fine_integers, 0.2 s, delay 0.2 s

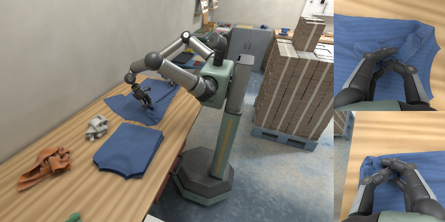R 415 -196 898, -71 6 -70, -1 100 9, 0, tips 0 2 140, 23 -8 140, 0 18 149, -23 -4 142. L 443 252 904, -53 -7 -85, -13 99 0, 0, tips 0 -6 139, 23 8 140, 0 -19 150, -23 6 142. Base. Camera -97 1263 1635, 31 -77 -55, -92 -39 3
41537,-19595,89794,574,-23475,-1067,0,0,190,14014,2303,-777,13974,0,1777,14907,-2303,-386,14156,44346,25169,90449,1627,-25782,467,0,0,-553,13851,2303,816,14039,0,-1906,14992,-2303,559,14152,0,0,0

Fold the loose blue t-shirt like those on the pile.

41467,-19568,89840,574,-23472,-1055,3,0,2053,12696,2303,-790,13975,0,-949,13778,-2303,-859,13856,44294,25075,90571,1640,-25775,458,0,0,-2071,12751,2303,975,13957,0,1097,13740,-2303,964,13936,10,2,0
